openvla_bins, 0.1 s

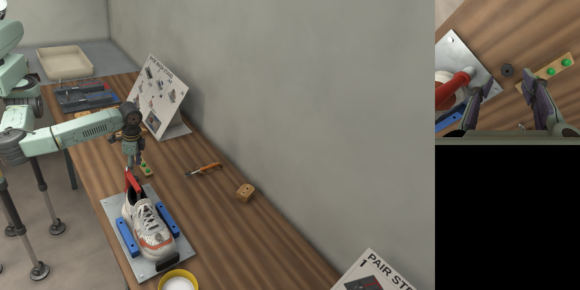R -333 85 1187, -13 78 61, 2 -62 79, 57. Base. Camera 916, 13 -78 -61

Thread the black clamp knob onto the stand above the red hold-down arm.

127 132 131 128 126 125 120 128 128 128
